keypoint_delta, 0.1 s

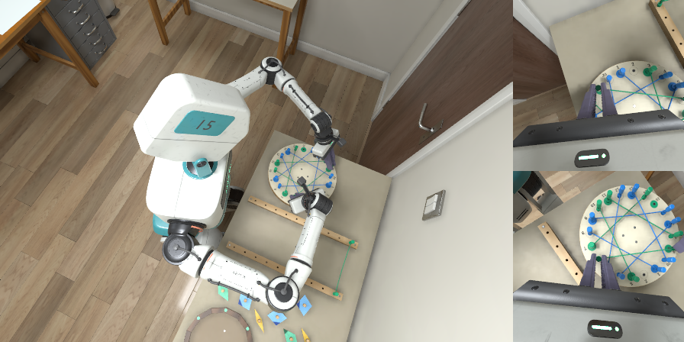R 210 1118 323, -14 92 36, 92 -1 40, 13. L 375 1118 468, 38 88 -28, -60 0 -80, 13. Base. Camera 1184, 4 93 36, 100 -5 0

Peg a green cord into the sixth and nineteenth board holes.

R500510500511499505488500495 L499511499508500513493500492 B500500500
